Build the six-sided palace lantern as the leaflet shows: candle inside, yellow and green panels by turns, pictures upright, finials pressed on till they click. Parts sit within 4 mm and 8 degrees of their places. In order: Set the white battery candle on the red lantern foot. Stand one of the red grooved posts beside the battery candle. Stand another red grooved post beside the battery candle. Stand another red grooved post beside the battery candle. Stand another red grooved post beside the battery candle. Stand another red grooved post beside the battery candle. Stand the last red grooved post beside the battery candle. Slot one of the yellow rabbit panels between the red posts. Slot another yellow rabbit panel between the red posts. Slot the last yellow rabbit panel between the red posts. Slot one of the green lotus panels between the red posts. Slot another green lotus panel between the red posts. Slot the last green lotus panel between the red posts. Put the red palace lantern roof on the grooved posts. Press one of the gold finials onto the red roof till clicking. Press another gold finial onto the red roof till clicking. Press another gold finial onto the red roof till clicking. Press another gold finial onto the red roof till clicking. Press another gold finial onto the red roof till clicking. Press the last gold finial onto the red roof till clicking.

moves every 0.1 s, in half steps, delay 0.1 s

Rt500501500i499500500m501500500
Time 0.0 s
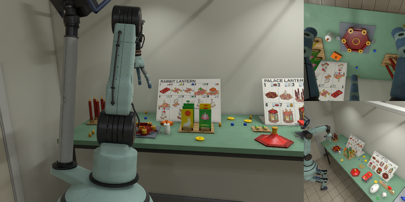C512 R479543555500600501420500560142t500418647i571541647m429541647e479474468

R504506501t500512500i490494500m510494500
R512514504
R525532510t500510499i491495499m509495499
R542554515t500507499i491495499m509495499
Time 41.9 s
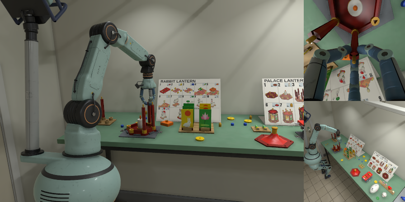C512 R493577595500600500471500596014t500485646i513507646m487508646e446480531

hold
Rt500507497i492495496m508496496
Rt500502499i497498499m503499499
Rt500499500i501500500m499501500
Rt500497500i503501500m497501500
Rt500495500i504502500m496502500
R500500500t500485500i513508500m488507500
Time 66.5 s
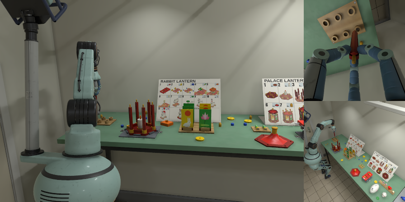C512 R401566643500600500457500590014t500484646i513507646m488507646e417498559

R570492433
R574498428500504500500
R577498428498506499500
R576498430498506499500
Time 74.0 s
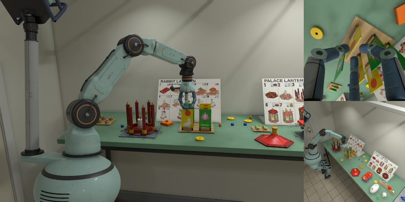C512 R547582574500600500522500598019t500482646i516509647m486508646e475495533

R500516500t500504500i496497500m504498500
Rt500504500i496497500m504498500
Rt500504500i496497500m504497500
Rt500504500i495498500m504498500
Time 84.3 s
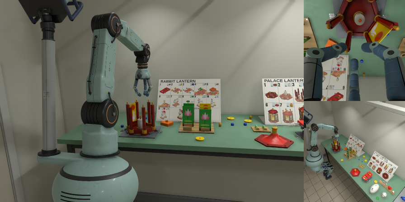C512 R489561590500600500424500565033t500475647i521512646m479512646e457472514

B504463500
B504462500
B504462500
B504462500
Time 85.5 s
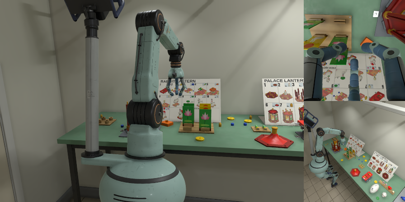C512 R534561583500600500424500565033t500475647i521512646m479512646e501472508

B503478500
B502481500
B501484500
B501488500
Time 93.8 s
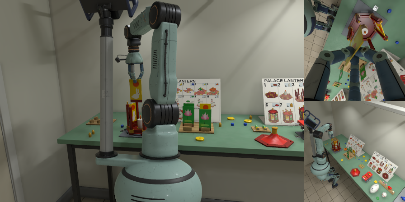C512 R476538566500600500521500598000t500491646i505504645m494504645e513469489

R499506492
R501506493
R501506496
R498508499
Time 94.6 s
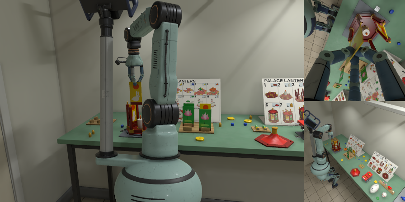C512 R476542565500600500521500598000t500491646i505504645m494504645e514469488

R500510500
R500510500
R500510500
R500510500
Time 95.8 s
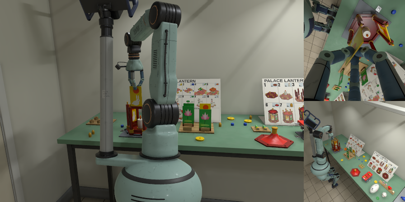C512 R476547565500600500521500598000t500491646i505504645m494504645e513469489

R501540506494500501500
R501558506
R500570503
R500576500
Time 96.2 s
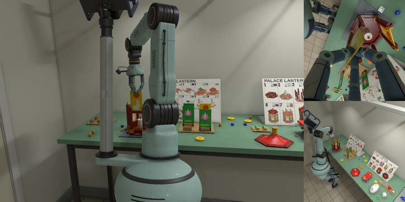C512 R476556566500600497521503598000t500491646i505504645m494504645e511469493

R500572500500500500500
R501568498
R501552498
R500536500
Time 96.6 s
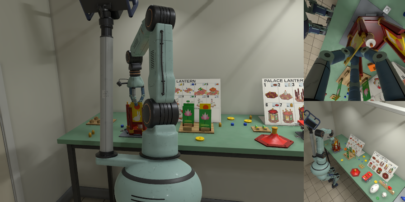C512 R476573566500600496521504598000t500491646i505504645m494504645e508470500

R500522500
R500514500
hold
R500502500
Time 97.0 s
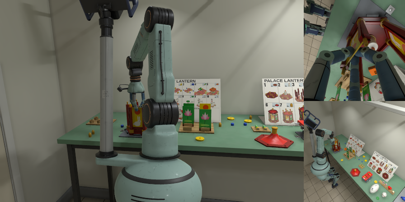C512 R476578566500600496521504598000t500491646i505504645m494504645e508471501

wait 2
Rt500511494i488492492m511493492
Rt500504499i496497498m504498498
Rt500499500i501500500m499500500
Rt500497500i503501500m497501500
Rt500495500i504502500m496502500
R500500500t500485499i514508500m488507500
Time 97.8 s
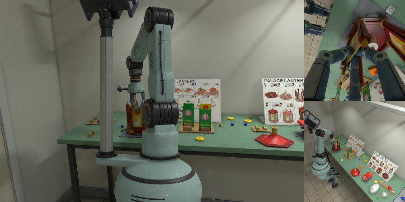C512 R476578566500600496521503598004t500489647i507505646m492506646e508471501

R500488500i514507501m488506501
R504474501t500492500m490505501
R516456505
R531444512
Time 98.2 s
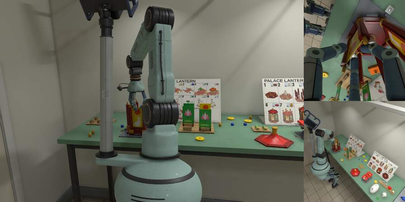C512 R476575566500600496521503598031t500475646i520512647m481511646e508470500

R555452523
R579466532
R593482537501498498500
R597496538501498498500
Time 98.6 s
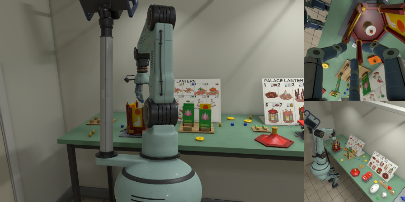C512 R488565571499600497521504598034t500475647i522513647m479513647e510470495

R599506539
R600512538501500498500
R600514538
R600516538
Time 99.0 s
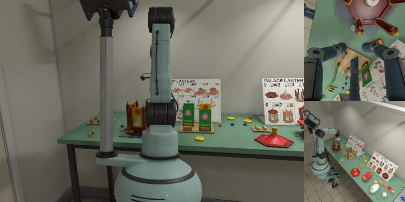C512 R509565578499600497520503598034t500475647i522513647m479513647e510471500

R596518537501498498500
R597520538
R597520538504498498500
R596520537
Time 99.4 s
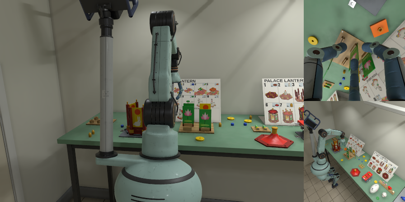C512 R531569586499600497520503598034t500475647i522513647m479513647e513474510

R596518537
R597520538
R599520539
R596518537
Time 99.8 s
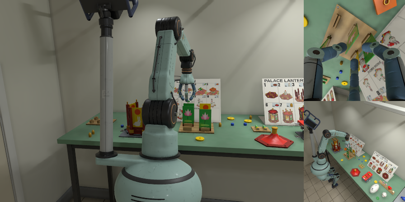C512 R552572594499600499519502598034t500475647i522513647m479513647e521479521

R588516534
R579516529504498498500
R558512523
R540508516501500498500
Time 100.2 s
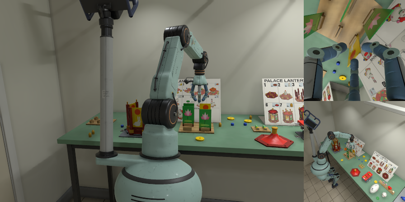C512 R571576602499600499518501598034t500475647i522513647m479513647e530487530

R523506510
R510504503
R504500501
hold
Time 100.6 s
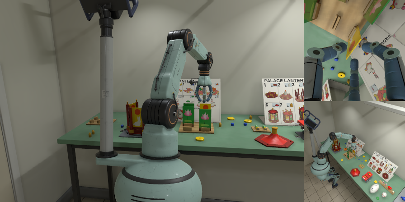C512 R577577604500600500518500598034t500475647i522513647m479513647e534491533

hold
hold
R504508501500502500500t500506500i495497500m504497500
R509518502500504500500
R510528503500504500500t500506500i495497500m504497500
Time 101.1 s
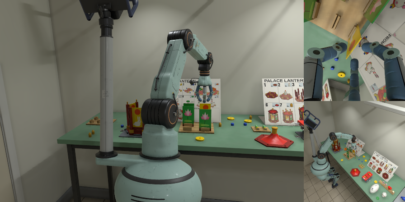C512 R578578604500600500519500598032t500476647i521512647m479512647e534491533

R506530502500504500500t500506500i495497500m505498500
R503526500t500505500i495497500m504498500
R500518500t500506500i495497500m505498500
Rt500506500i495497500m505497500
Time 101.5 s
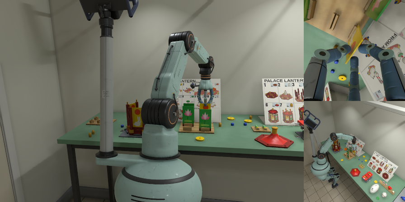C512 R579584604500600500521500598017t500484647i514509647m485509647e535493535

R500502500t500506500i495497500m505497500
Rt500506500i495497500m505497500
Rt500501499i499499499m505497499
Rt500500499m505496499
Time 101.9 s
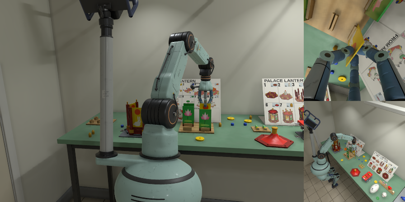C512 R579585604500600500521500598006t500490648i509506648m490506647e536493536

Rm505496499
Rt500505498i496497498m503497498
R500498500t500511495i489493494m508494494
R500488500t500516492i483490490m514491490
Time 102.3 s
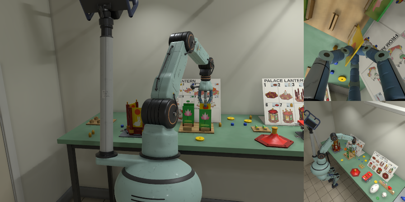C512 R579585604500600500521500598003t500490647i508505646m494505647e536493535

R500470500t500516491i484489489m515489488
R500442500i486489490
R495418496500502500500i485490489
R480408484500512500500t500514492
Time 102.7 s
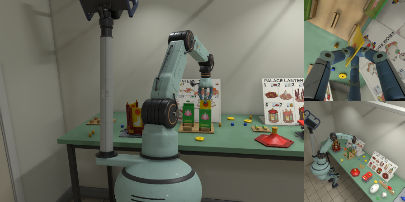C512 R579575604500600500522500598000t500491647i506505645m494505646e534490533

R461408472500520500500
R444418464500526500500
R431428458499532502500m515490489
R420442460499536502500
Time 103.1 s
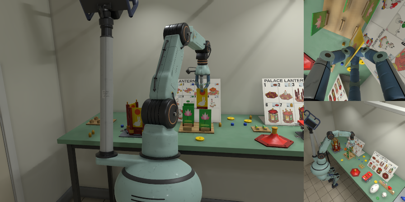C512 R572558599500600501534499594000t500491647i505505645m494504646e528483525

R410452465497538500500
R405466471497538500500
R404478480499538502500
R401484486499538502500
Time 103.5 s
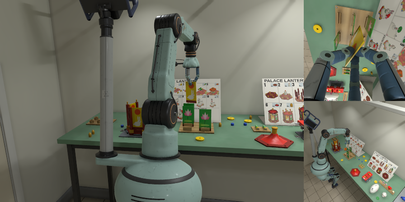C512 R553548591501600500559500581000t500491647i505505645m494504646e517475513

R402484489499538502500
R397484493500538500500
R395484494500538500500
R391484496499538502500
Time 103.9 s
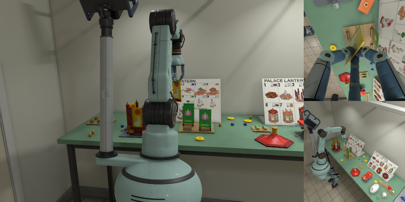C512 R531544589501600500579499561000t500491647i505505645m494504646e512472505

R391484496500534503500
R398484494500528503500
R409484492499524502500
R429488493499516502500
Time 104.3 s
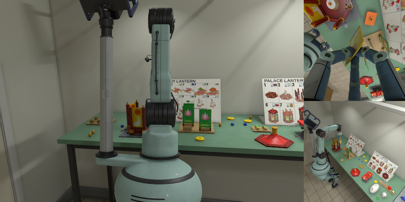C512 R506540587501600500593499537000t500491647i505505645m494504646e509471501

R448494495500510503500
R471496495
R487498497
hold
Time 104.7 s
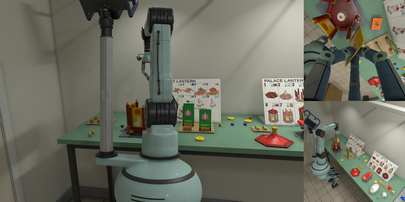C512 R496538586500600500595500530000t500491647i505505645m494504646e509471501

hold
hold
R497502500
R496504499
R496506499500498500500
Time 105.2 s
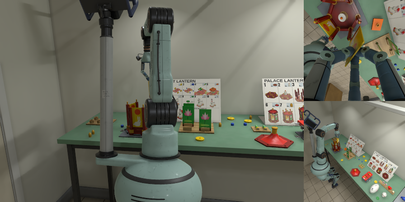C512 R495539586500600500595501530000t500491647i505505645m494504646e509471501

R496506499
R496506499500498500500
R496506499
R497506500
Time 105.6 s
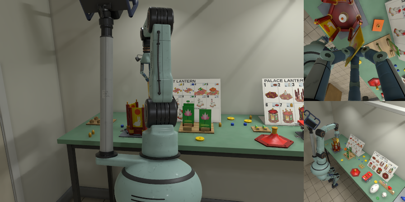C512 R494540586500600500595500532000t500491647i505505645m494504646e509471501

R500508500
R500510500
R500512500
R500510500
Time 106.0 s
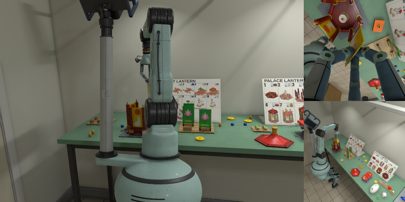C512 R494542586500600500595500532000t500491647i505505645m494504646e509471501

R500510500
R500510500
R501510498
R501510498
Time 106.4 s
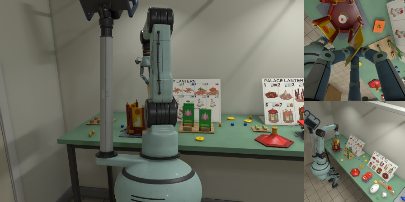C512 R494544586500600500595500532000t500491647i505505645m494504646e509471502

R500510500
R499510502
R500512500
R500508500
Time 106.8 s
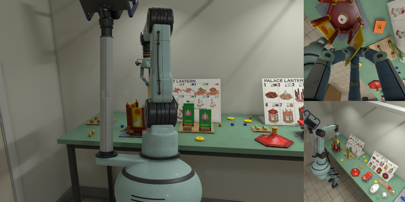C512 R494546586500600500595500532000t500491647i505505645m494504646e509471502

R500504500
hold
hold
hold
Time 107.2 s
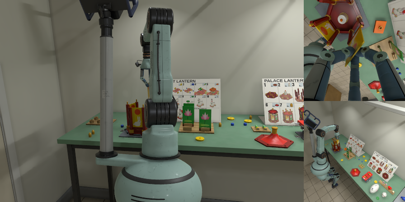C512 R494548586500600500595500532000t500491647i505505645m494504646e509471502

R503508500502498501500
R506520499500498503500
R507540498499498504500
R506558499501498506500
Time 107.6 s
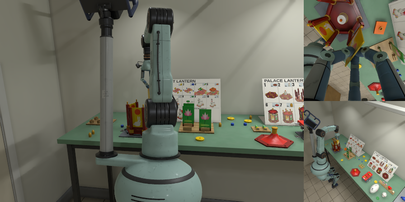C512 R495551586498600500594502533000t500491647i505505645m494504646e509471502

R503570500
R500574500
R500574500
R500566500
